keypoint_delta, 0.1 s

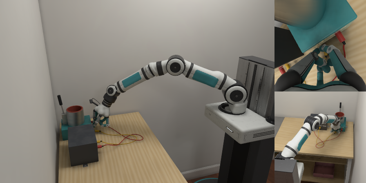R -272 720 1261, -49 86 -15, 82 51 25, 39, tips 0 28 100, 7 -2 146, 16 22 108, -16 21 108, -7 -3 146. Base. Camera 773, 0 37 93, 100 1 0

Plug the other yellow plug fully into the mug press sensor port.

R500499498504503500497498498t500500499i498499499m500500500r500500500l502501499 B500500500
